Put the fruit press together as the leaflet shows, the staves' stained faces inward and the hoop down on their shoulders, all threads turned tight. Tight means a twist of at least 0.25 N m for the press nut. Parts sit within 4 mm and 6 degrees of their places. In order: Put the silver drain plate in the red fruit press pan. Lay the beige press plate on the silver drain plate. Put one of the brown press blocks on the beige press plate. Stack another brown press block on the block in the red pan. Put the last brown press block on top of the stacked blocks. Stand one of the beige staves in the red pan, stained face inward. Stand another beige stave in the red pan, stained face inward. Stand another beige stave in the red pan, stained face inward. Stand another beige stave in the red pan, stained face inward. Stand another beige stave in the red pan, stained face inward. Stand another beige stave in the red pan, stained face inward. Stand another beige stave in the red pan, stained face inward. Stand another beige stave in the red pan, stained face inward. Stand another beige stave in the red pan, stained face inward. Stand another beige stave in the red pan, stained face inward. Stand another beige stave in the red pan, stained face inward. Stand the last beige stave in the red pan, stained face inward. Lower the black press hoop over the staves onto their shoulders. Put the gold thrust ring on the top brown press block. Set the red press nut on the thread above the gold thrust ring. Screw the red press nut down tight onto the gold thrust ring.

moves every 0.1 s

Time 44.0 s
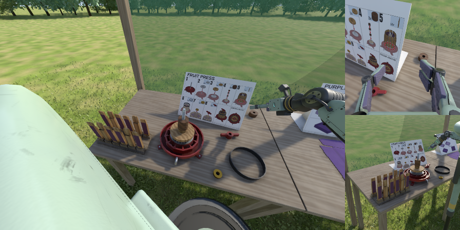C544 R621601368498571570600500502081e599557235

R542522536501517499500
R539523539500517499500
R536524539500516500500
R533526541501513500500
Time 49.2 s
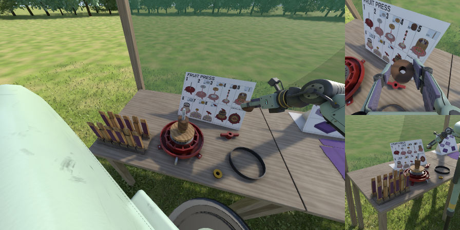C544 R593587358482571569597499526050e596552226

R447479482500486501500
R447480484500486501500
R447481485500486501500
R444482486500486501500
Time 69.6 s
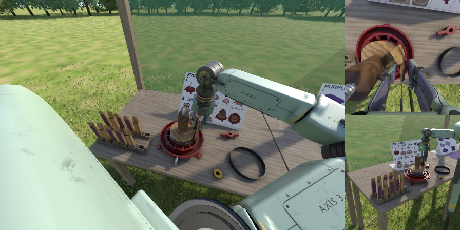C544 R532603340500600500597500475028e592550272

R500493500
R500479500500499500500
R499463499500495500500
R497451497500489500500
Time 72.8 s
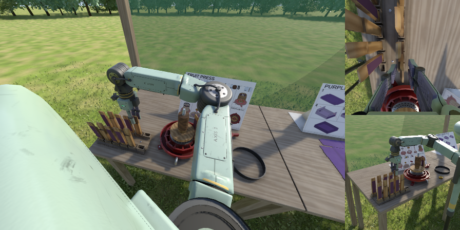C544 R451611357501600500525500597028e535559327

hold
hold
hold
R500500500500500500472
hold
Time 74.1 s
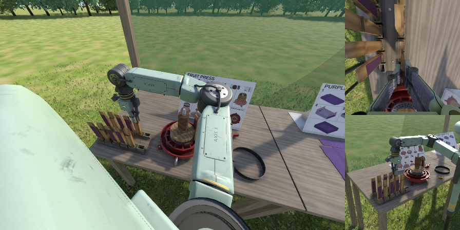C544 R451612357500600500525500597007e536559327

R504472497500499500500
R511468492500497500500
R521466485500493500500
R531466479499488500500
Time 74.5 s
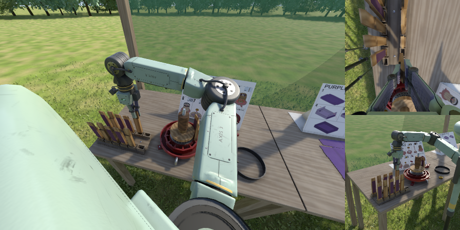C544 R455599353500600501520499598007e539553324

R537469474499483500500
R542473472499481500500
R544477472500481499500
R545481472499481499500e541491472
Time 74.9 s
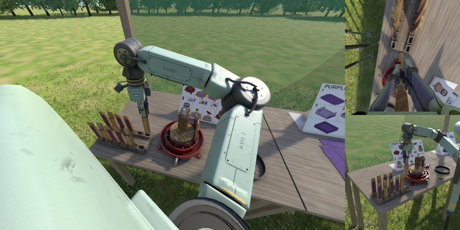C544 R471587343499600501496499600007e555550316

R548484471499480499500e542493468
R549487472499480500500e543494463
R550491475499481500500e542498461
R553493477499481499500e542498456
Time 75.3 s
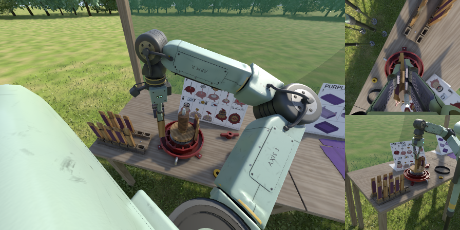C544 R491582331499600501469499595007e572547301

R554496479499481499500e540501453
R555500483499481500500e537502449
R555504490499481500500e533503448
R554509498499481500500e526500448
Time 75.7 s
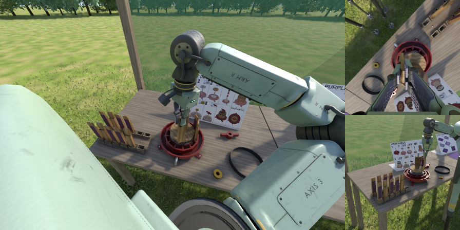C544 R513581325499600501445499583007e587549281

R546515507500483499500e518501460
R533521514500486499500e511510482
R517524516500491499500e507516499
R506525513500495500500
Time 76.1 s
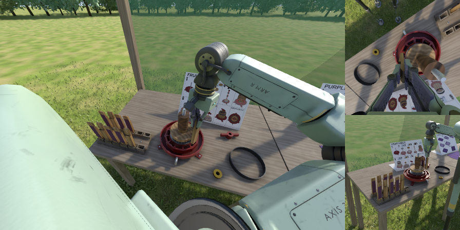C544 R526588328499600500430500572007e593552272

R500518508
R498509503
hold
hold
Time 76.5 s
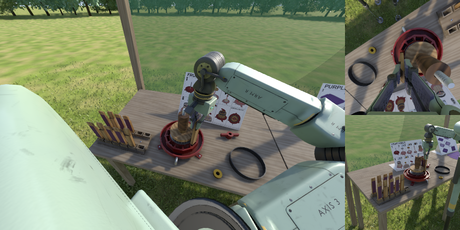C544 R527594331499600500428500570007e593555273

hold
R499505501
R499510501500500499500
R499516501
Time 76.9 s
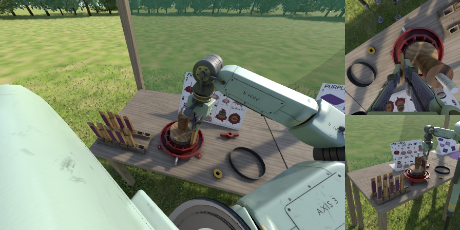C544 R527596331500600500428500570007e593555273

R500518501
R500518500
R500515500
R500508500
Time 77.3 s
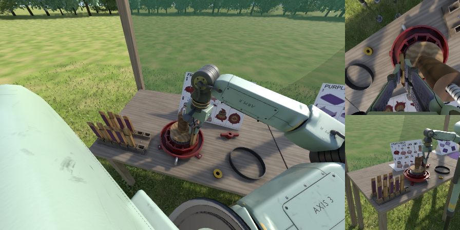C544 R526603331500600500428500570007e594559274

R500503500
hold
hold
R500502500500500500521
hold
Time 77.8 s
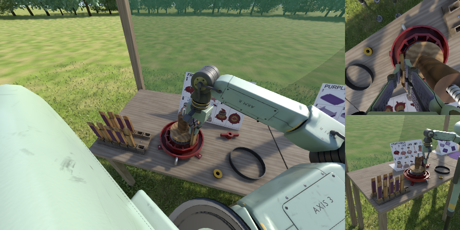C544 R526603331500600500428500570007e594559274

hold
hold
hold
hold
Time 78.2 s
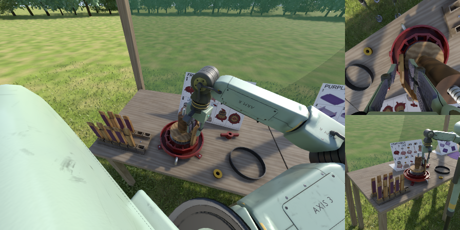C544 R526604331500600500428500570028e594559274

R497497496
R489493489
R478490481500503500500
R465490476500509500500
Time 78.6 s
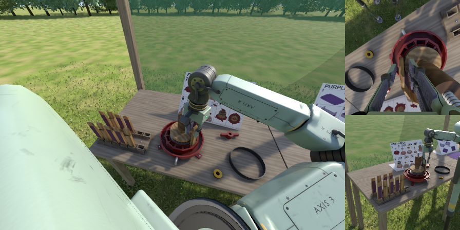C544 R522601327500600501429500571028e593557274

R457492476499514500500
R453493479499517501500
R451493484500518501500
R450492488500519501500e472481534
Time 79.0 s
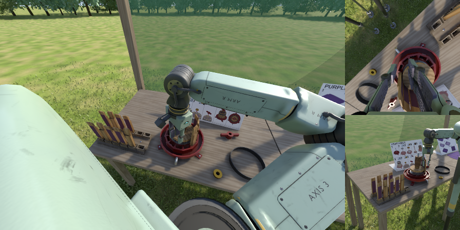C544 R504598319500600500447500585028e586546282

R448492493500519500500e467493545
R448492498500519501500e463499548
R448492502500519501500e459501546
R448492505500520501500e456503545
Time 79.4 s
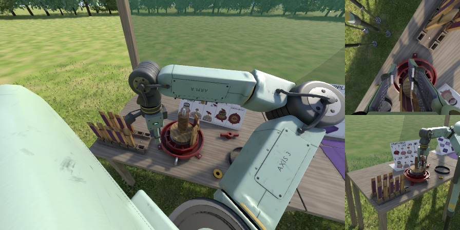C544 R482595317500600500471500596028e571543300

R450494510500519501500e454502539
R450494515500519501500e453502535
R453496519500519500500e453504530
R454498523500519500500e455500523
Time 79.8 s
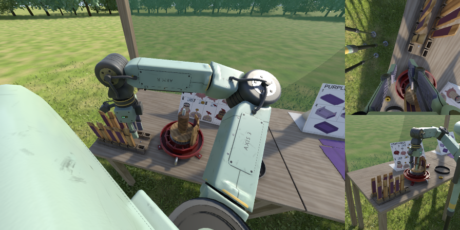C544 R462593323501600500498500600028e551544316

R459504527501518501500
R463509530501517501500
R473517526501513501500
R485526519501508501500
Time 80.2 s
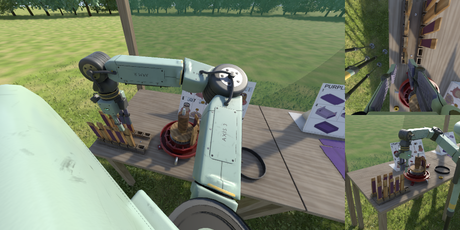C544 R447596333501600499521501598028e536543322

R494530510
R499530504
R501526501
R501522501
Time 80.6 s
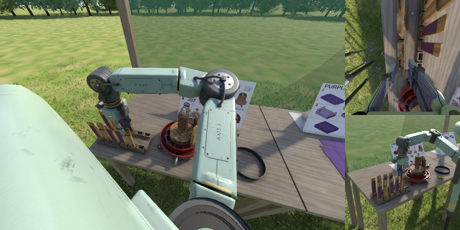C544 R445606336500600500524500597028e535548324

R501515501
R500507500500500500500
hold
hold
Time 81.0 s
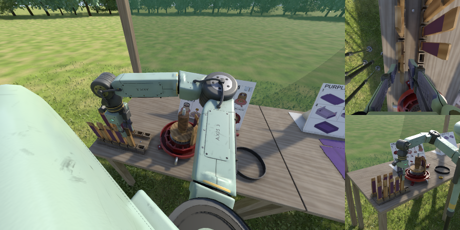C544 R445611336500600500524500597028e535550324

hold
R500500500500500500472
hold
hold
hold
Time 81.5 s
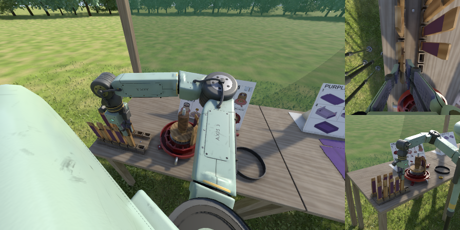C544 R445611336500600500524500597010e535550324

hold
hold
hold
hold
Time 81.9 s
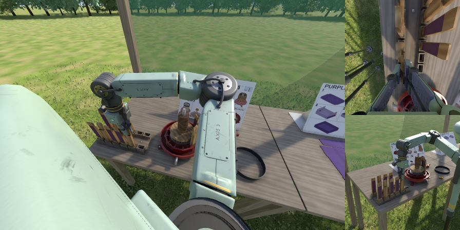C544 R445611336500600500524500597007e535550324

R500493500
R500482500
R506474499
R515472497
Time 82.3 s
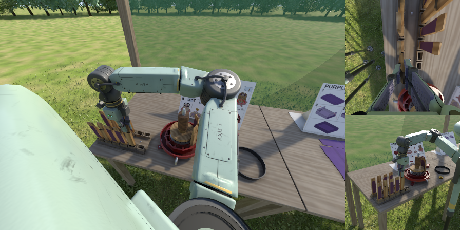C544 R447604336500600500524500597007e536547323

R528471494500499500500
R539473489500497500500
R547476486500493499500
R551480485499489499500
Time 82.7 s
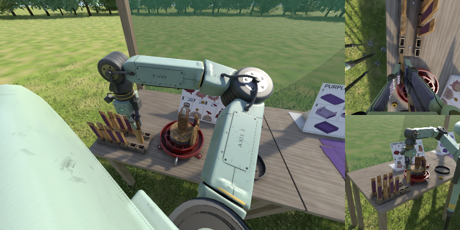C544 R463593331500600501517499598007e549543316

R553483484499487499500
R553486484499486500500e545513475
R555488484499486500500e545518473
R555492485499486499500e543517470
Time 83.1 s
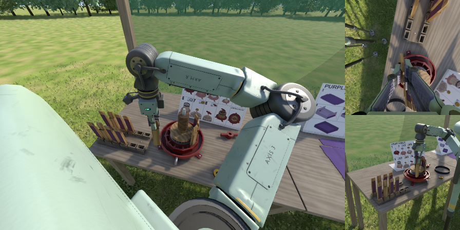C544 R482588326499600501501499600007e569548305

R555496488499486499500e542507460
R556499491500486499500e540500451
R555503497500486499500e536501449
R552509504499487500500e529502452
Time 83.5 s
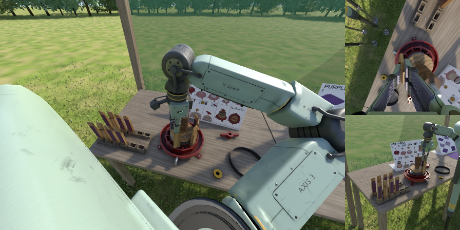C544 R507588322499600501479499598007e585550287

R544514509499491500500e521508465
R529516512500495499500e513510482
R514514510
R504508506
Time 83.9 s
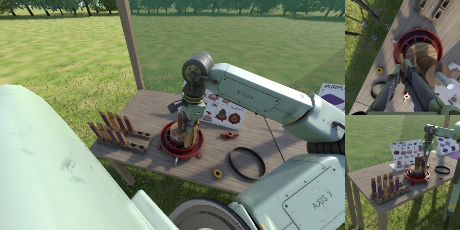C544 R518594326500600500472500596007e591554277

hold
hold
hold
R499504501500501501500
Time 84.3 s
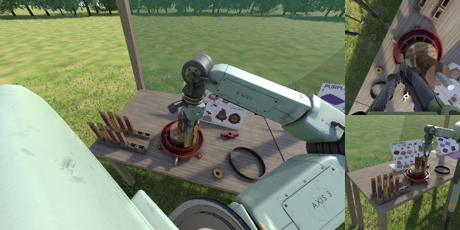C544 R518594326500600500472500596007e591554277

R499510501
R500516501
R500518501
R500517500
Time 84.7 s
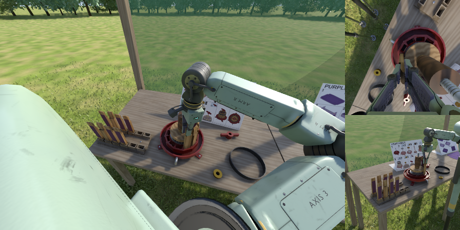C544 R518600327499600500473500596007e592557277

R500515500
R500509500
R500504500
hold
hold
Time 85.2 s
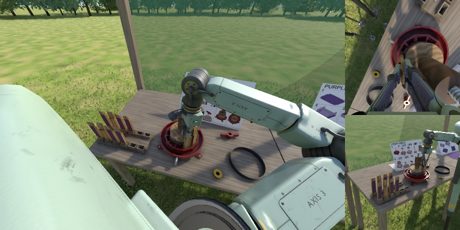C544 R518604326499600500473500596007e593559277

R500500500500500500521
hold
hold
hold
